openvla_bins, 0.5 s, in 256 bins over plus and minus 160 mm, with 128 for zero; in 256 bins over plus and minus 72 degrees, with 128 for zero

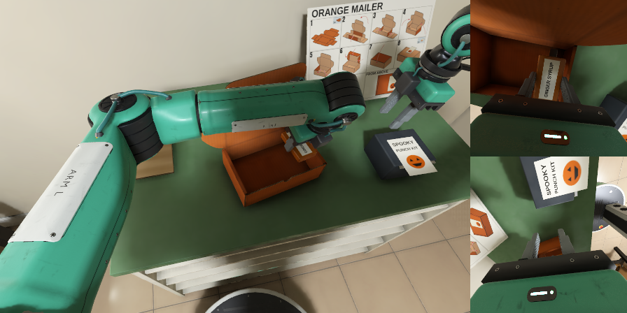R 369 -96 583, -14 57 81, 12 82 -55, 40. L 165 -35 635, -11 33 94, 92 -33 22, 52. Base. Camera 612, -1 -56 -83

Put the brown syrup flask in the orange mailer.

128 128 128 128 128 128 92 127 146 152 128 128 129 108 128 128 128
